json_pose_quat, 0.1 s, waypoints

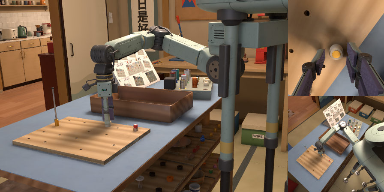R 480 383 48, 0 0 -100, 80 -60 0, 38. Base. Camera -557 1004 439, 77 -59 -25, -62 -78 -4
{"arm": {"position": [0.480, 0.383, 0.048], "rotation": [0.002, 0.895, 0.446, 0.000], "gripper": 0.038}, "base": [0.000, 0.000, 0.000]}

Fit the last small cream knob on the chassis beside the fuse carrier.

{"arm": {"position": [0.481, 0.383, 0.033], "rotation": [0.001, 0.895, 0.446, -0.002], "gripper": 0.033}, "base": [0.000, 0.001, 0.000]}
